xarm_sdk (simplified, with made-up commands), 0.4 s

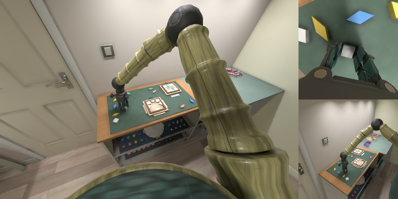R 720 112 37, 0 0 -100, 93 -37 0, 46. Base. Camera 133 -12 642, 73 -10 -68, -14 -99 0
arm.set_servo_cartesian([719.6, 112.4, 37.1, 179.9, 0.0, 68.1])
arm.set_gripper_position(351)
base.move(0.0, 0.0, 0.0)

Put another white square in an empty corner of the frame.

arm.set_servo_cartesian([719.8, 112.2, 36.9, 179.9, -0.1, 68.2])
arm.set_gripper_position(222)
